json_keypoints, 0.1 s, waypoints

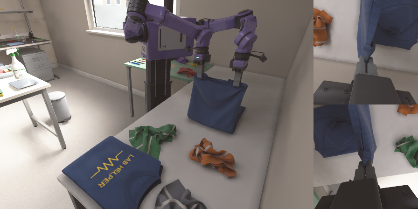R 417 38 1067, 6 4 -100, 54 -84 0, 7. L 580 148 1066, 4 3 -100, -54 84 0, 8. Base. Camera 1189 -527 1416, -80 32 -50, 37 93 0
{"right": {"points": [410.3, 33.4, 1186.6, 410.0, 49.6, 1066.9, 424.4, 27.2, 1066.8]}, "left": {"points": [574.7, 144.0, 1185.9, 572.2, 159.3, 1066.1, 587.2, 136.1, 1066.0]}, "base": [0.0, 0.0, 0.000]}

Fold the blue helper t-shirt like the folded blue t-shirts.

{"right": {"points": [399.8, 50.2, 1173.7, 400.6, 64.8, 1053.8, 415.6, 41.5, 1054.3]}, "left": {"points": [563.7, 161.3, 1174.0, 563.2, 174.0, 1053.9, 577.8, 151.4, 1054.5]}, "base": [0.1, 0.0, -0.001]}
